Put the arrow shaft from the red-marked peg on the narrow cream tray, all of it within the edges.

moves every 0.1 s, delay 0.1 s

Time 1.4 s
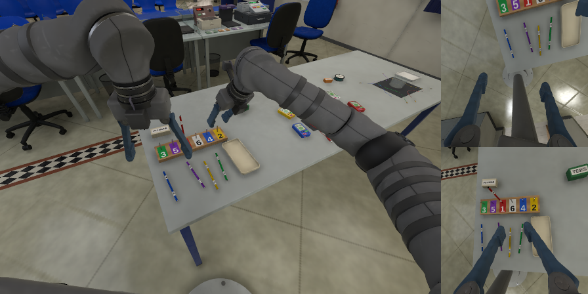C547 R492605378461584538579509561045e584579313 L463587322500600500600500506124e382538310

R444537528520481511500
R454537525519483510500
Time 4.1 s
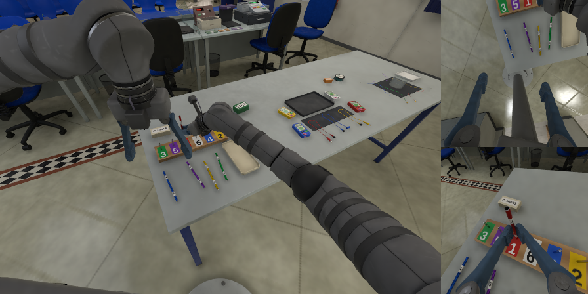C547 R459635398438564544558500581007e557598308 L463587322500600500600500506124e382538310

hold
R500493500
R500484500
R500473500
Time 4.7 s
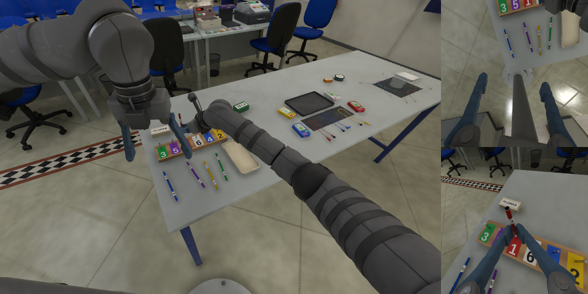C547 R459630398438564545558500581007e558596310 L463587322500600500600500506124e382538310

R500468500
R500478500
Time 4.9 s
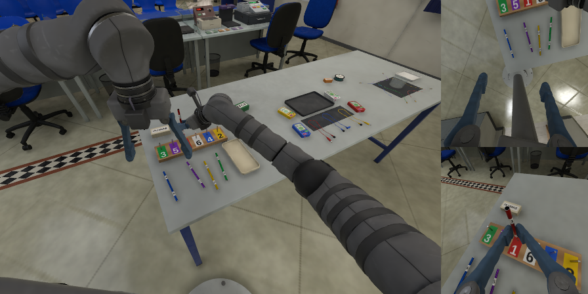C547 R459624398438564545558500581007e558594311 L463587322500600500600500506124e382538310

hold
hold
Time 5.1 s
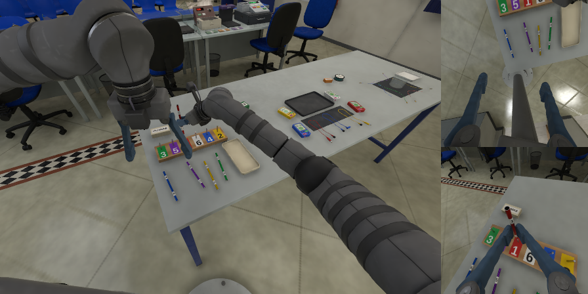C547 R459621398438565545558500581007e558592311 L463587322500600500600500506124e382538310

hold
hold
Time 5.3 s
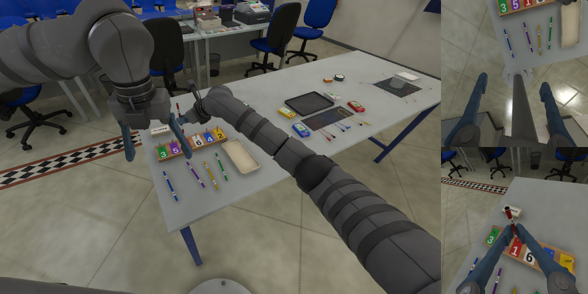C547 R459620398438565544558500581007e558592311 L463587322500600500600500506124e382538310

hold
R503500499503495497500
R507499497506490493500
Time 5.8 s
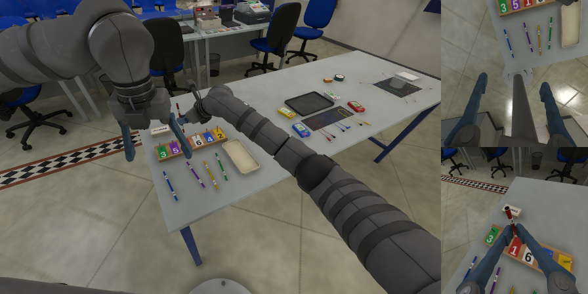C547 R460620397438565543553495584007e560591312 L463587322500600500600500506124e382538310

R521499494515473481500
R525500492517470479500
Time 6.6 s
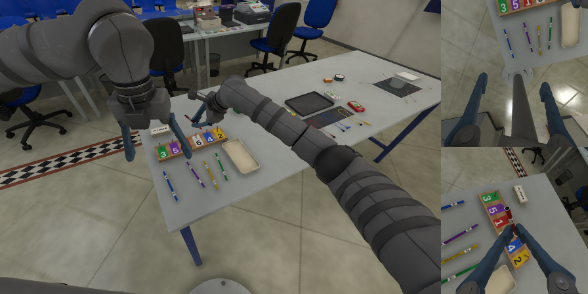C547 R476621393446578533482451585007e571585314 L463587322500600500600500506124e382538310

R538507489520466476500
R539508490520466476500
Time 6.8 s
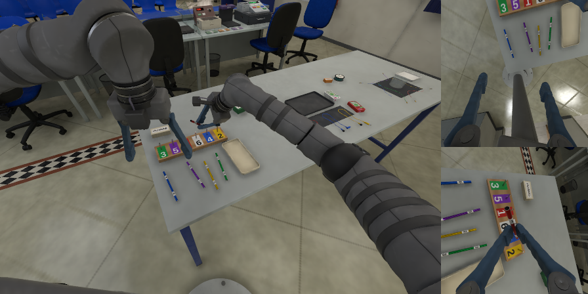C547 R482622391451581532460446574007e575584314 L463587322500600500600500506124e382538310

R539510489520466476500
R540512490519466476500
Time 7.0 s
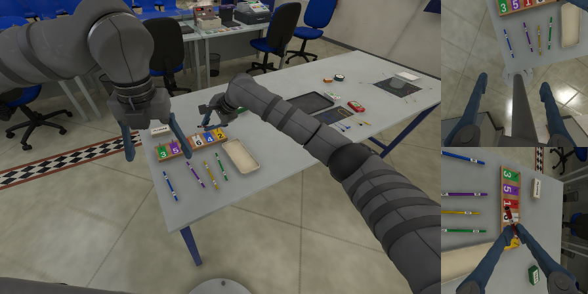C547 R488623389455583533441445559007e580584313 L463587322500600500600500506124e382538310

R540514490519466476500
R541516490519466476500
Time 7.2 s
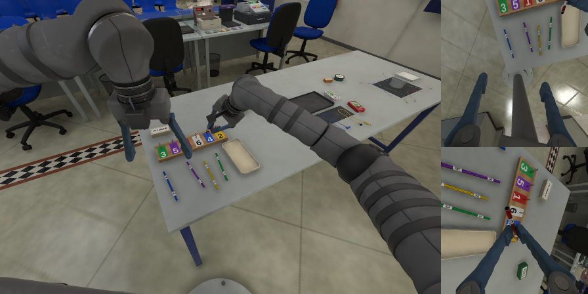C547 R494625388460585534425448540007e584584312 L463587322500600500600500506124e382538310

R541517489520466477500
R541519489520466477500
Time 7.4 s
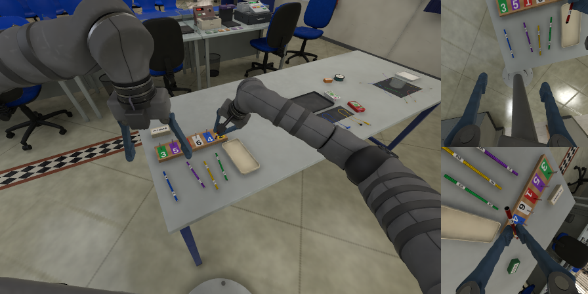C547 R501627386465586536413456520007e589585310 L463587322500600500600500506124e382538310

R539522490519467477500
R537525491518468478500
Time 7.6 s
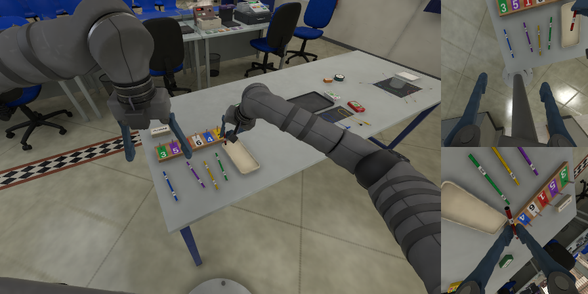C547 R507630384468586540406466499007e595586307 L463587322500600500600500506124e382538310

R533527492517471479500
R528526493515475482500
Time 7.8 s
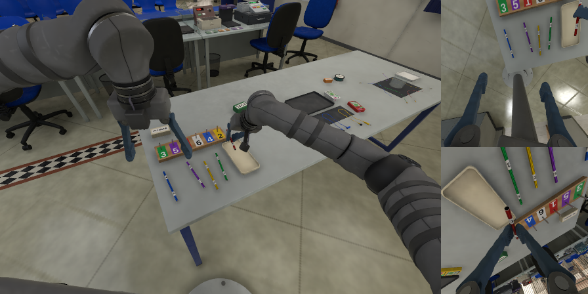C547 R513634383471586543405478480007e599587304 L463587322500600500600500506124e382538310

R522526494512480486500
R516524496509485489500
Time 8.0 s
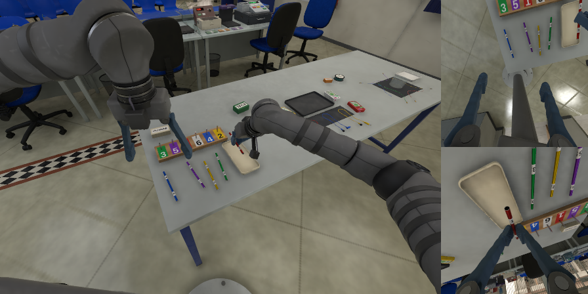C547 R517638382474585546407490465007e602589302 L463587322500600500600500506124e382538310

R510518497506490493500
R505511498
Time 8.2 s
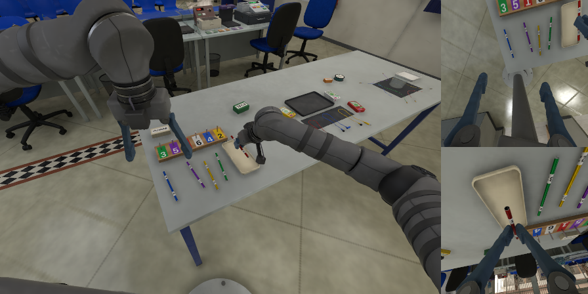C547 R520642381475584548409497458007e604590300 L463587322500600500600500506124e382538310

hold
hold
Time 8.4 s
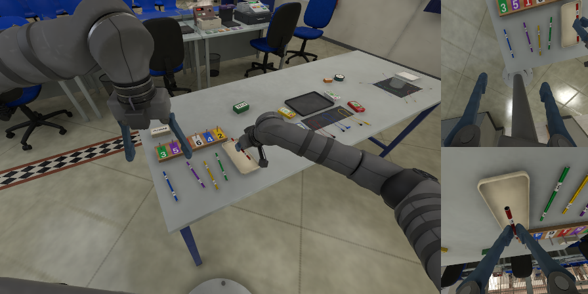C547 R520644381475583549411500455007e604591300 L463587322500600500600500506124e382538310

hold
hold
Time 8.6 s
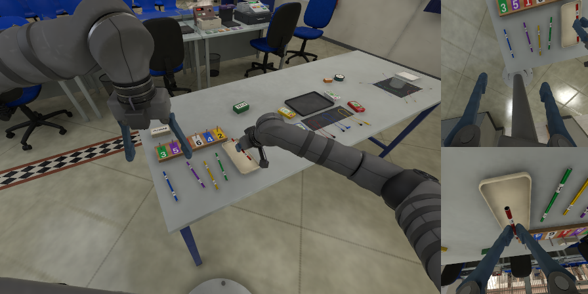C547 R521644381475583549411500455007e605591300 L463587322500600500600500506124e382538310

R500508500
R500516501
R500522501
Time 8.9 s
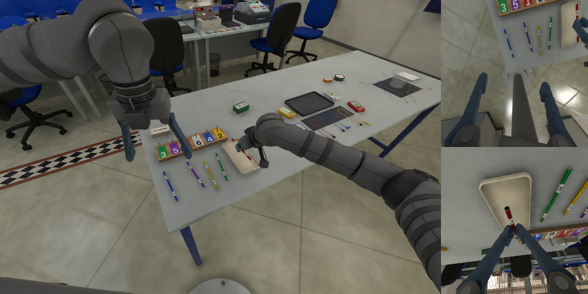C547 R521645381475583549411500455007e604592299 L463587322500600500600500506124e382538310

R500523501
R500519500
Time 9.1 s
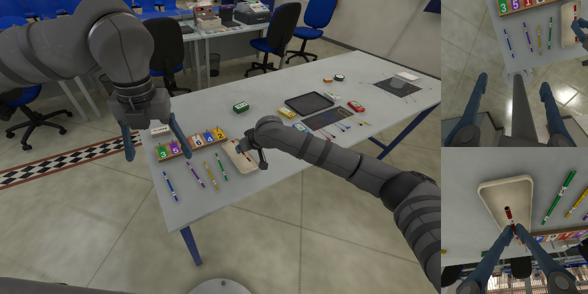C547 R521648381475583549411500455007e604593299 L463587322500600500600500506124e382538310

R500515500
R499510499
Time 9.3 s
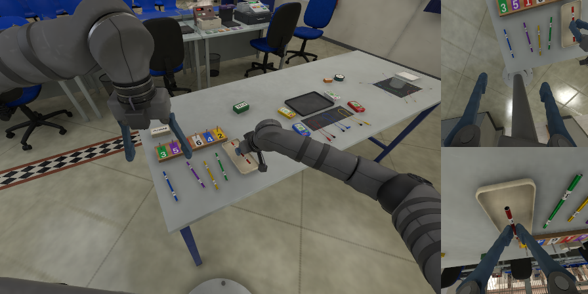C547 R521651381475583549411500455007e603595298 L463587322500600500600500506124e382538310

hold
hold
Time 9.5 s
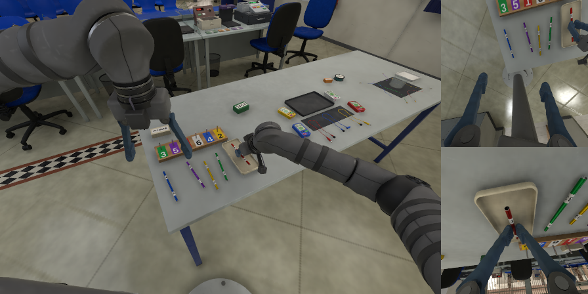C547 R521653381475583549411500455007e603595298 L463587322500600500600500506124e382538310

R500500500
hold
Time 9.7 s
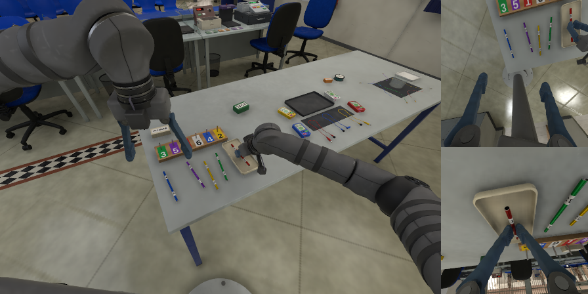C547 R520653381475583549411500455007e603595298 L463587322500600500600500506124e382538310

hold
R500500500500500500510
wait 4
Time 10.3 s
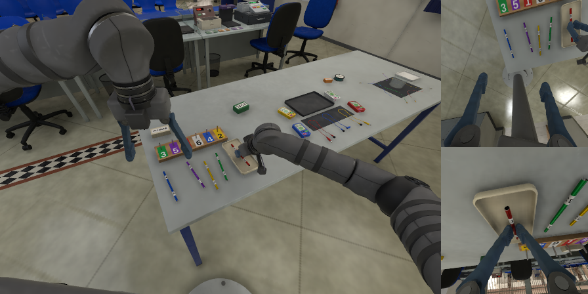C547 R520653381475583549411500455017e603595298 L463587322500600500600500506124e382538310

hold
R500494500
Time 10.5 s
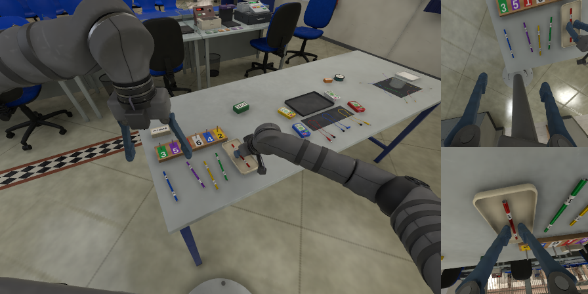C547 R520653381475583549411500455017e603595298 L463587322500600500600500506124e382538310

R501484499
R502471497
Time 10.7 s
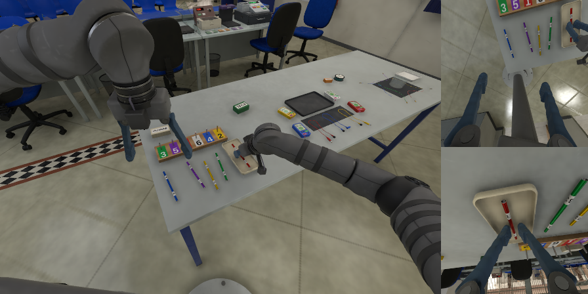C547 R520653381475583549411500455017e603595298 L463587322500600500600500506124e382538310

R504460494
R506453490500500500540
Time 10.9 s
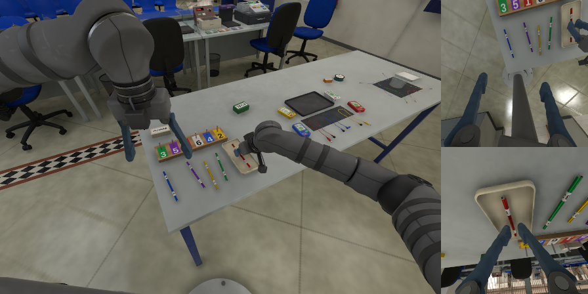C547 R521648381475583550411500455017e605592299 L463587322500600500600500506124e382538310

R507449487499500500540
R507450485499500500540
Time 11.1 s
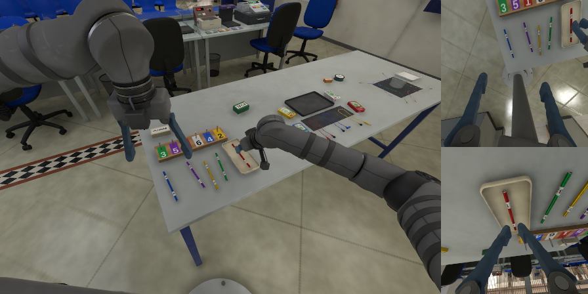C547 R522640379475583550411500455017e608588299 L463587322500600500600500506124e382538310

R507455486499500500540
R505465489500500500534
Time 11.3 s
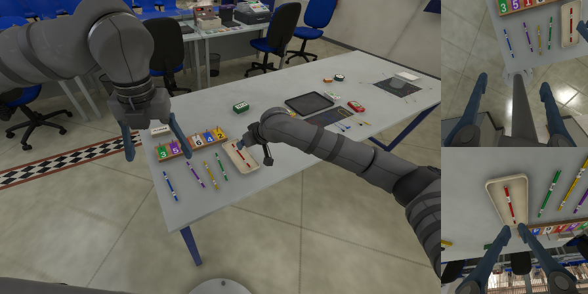C547 R523633377475583550411500455038e610584299 L463587322500600500600500506124e382538310

R504479493
hold
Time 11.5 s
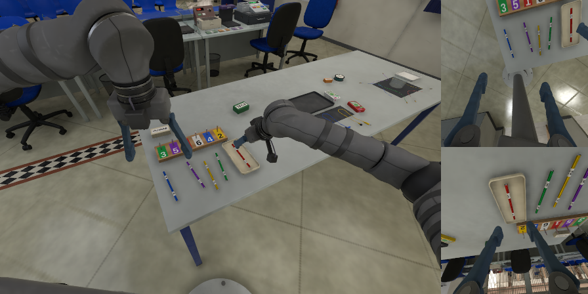C547 R524627375475583550411500455057e611582299 L463587322500600500600500506124e382538310

hold
hold
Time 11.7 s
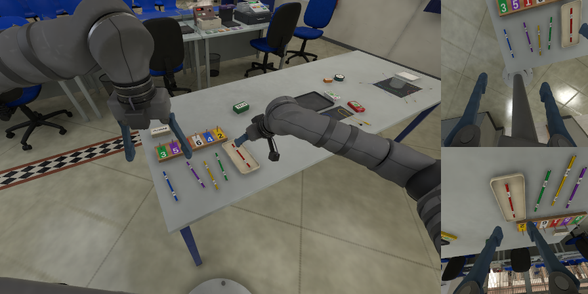C547 R524626374475583550411500455060e612582299 L463587322500600500600500506124e382538310

hold
hold
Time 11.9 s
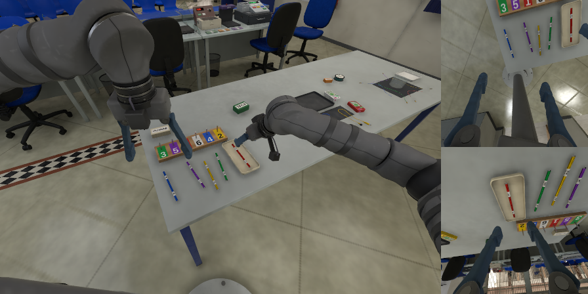C547 R524625374475583550411500455060e612581299 L463587322500600500600500506124e382538310

hold
hold
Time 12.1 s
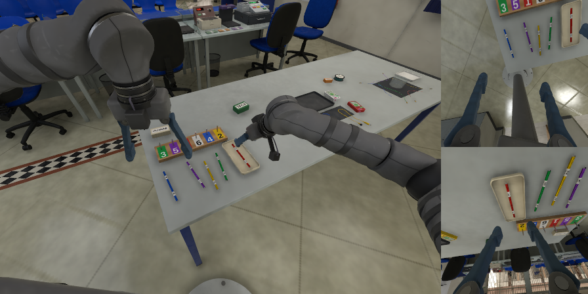C547 R524625374475583550411500455060e612581299 L463587322500600500600500506124e382538310

hold
hold
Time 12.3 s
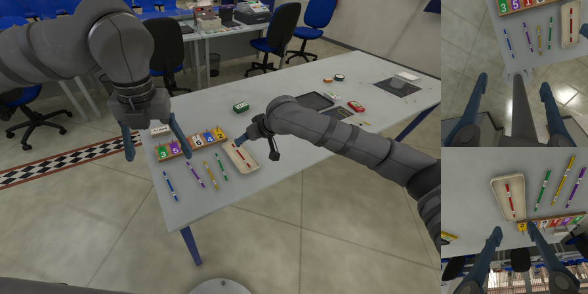C547 R524625374475583550411500455060e612581299 L463587322500600500600500506124e382538310

hold
hold
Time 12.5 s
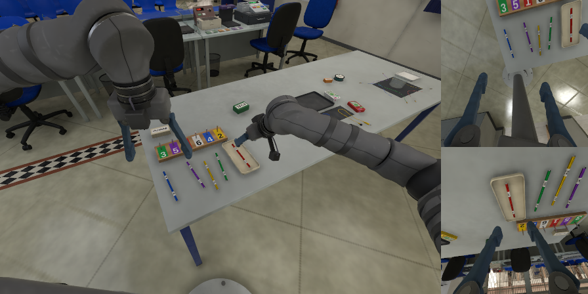C547 R524625374475583550411500455060e612581299 L463587322500600500600500506124e382538310

done
